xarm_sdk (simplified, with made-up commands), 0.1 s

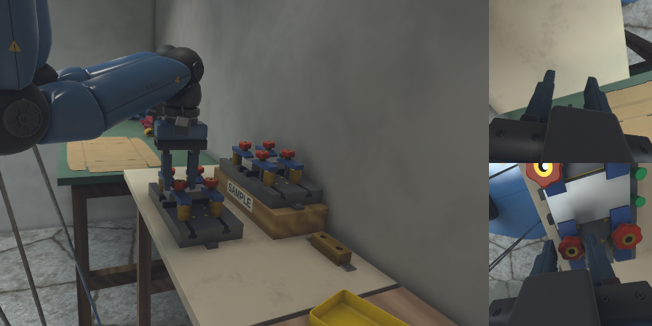R 343 -49 807, 0 0 -100, 100 -9 0, 40. L 398 266 820, 0 0 -100, -86 52 0, 40. Base. Camera 141 -702 1046, 45 85 -27, 89 -45 8
right.set_servo_cartesian([342.8, -48.6, 807.2, -179.9, 0.0, 85.0])
right.set_gripper_position(359)
left.set_servo_cartesian([398.3, 265.6, 819.8, 180.0, 0.1, -121.2])
left.set_gripper_position(366)
base.move(0.0, 0.0, 0.0)

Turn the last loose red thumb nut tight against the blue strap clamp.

right.set_servo_cartesian([343.0, -48.7, 807.0, -179.9, 0.0, 97.0])
right.set_gripper_position(0)
left.set_servo_cartesian([398.2, 265.6, 819.9, 180.0, 0.1, -121.2])
base.move(0.1, 0.0, 0.0)
